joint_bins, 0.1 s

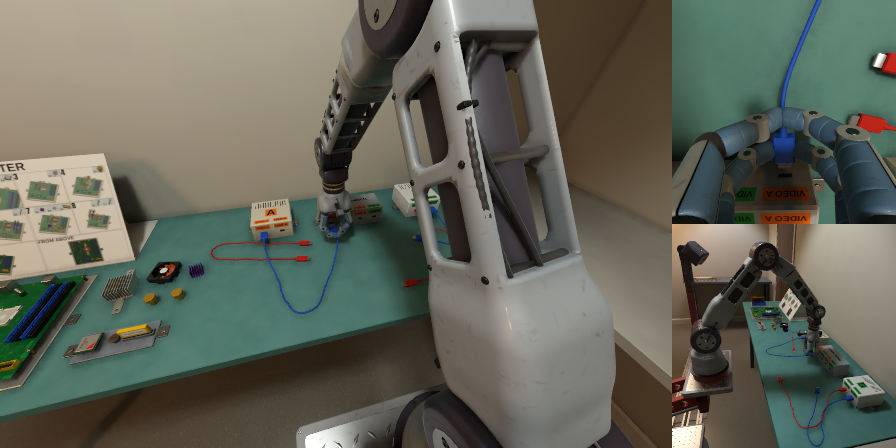R joints -6 33 106 0 43 -84, 835 53 39, -3 -1 -100, 0 100 -1, 0, tips 18 -6 142, 18 3 141, -18 14 145, -18 -15 146. Torso joints 332. Base. Head -13 40. Camera 319 171 514, 75 -18 -64, -23 -97 0

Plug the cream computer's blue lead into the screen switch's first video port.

128 129 126 128 129 128 0 128 128 128 128 128 128 128 128 128 128 128 128 128 128 128 128 128 128
